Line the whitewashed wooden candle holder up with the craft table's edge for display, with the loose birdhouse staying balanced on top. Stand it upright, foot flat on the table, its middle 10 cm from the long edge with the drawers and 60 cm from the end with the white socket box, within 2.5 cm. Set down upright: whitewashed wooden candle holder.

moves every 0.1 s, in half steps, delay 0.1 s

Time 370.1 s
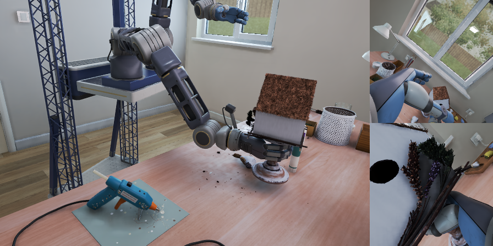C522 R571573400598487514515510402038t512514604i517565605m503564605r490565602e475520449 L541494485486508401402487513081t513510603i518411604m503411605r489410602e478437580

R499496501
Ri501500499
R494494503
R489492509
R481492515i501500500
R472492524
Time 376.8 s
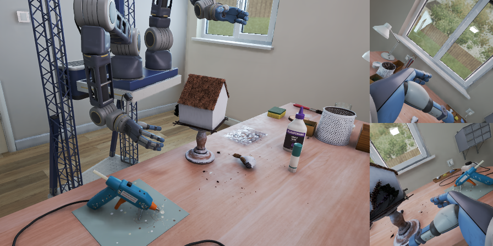C522 R484588432596526515515501401080t512489603i517585605m503589605r489590602e436498445 L541494485486508401402487513081t513510603i518411604m503411605r489410602e479437580

hold
hold
hold
hold
hold
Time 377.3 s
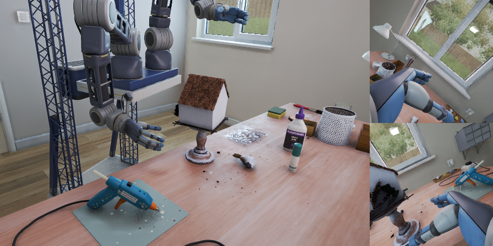C522 R484588432596526515515501401080t512489603i517585605m503589605r489590602e436498445 L541494485486508401402487513081t513510603i518411604m503411605r489410602e479437580

done
